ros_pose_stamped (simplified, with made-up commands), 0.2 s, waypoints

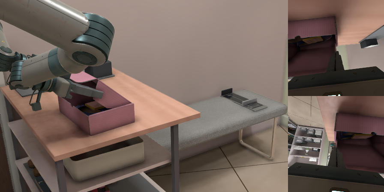R 538 34 881, 89 11 -45, -11 99 4, 2. L 504 274 882, 89 14 -44, -18 98 -4, 2. Base. Camera 178 -1142 1331, 38 85 -36, 90 -42 -5
right_pose: {position: {x: 0.5382, y: 0.0341, z: 0.8814}, orientation: {x: -0.037, y: 0.850, z: 0.045, w: 0.524}}
right_gripper: {position: 0.0016}
left_pose: {position: {x: 0.5041, y: 0.2740, z: 0.8822}, orientation: {x: -0.084, y: 0.845, z: 0.031, w: 0.527}}
left_gripper: {position: 0.0016}
base: {forward: 0.0000, left: 0.0000, turn_left: 0.000}

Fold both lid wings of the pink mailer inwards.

right_pose: {position: {x: 0.5310, y: 0.0326, z: 0.8705}, orientation: {x: -0.043, y: 0.825, z: 0.045, w: 0.562}}
right_gripper: {position: 0.0002}
left_pose: {position: {x: 0.4964, y: 0.2746, z: 0.8691}, orientation: {x: -0.072, y: 0.823, z: 0.034, w: 0.562}}
left_gripper: {position: 0.0000}
base: {forward: -0.0001, left: 0.0000, turn_left: 0.000}
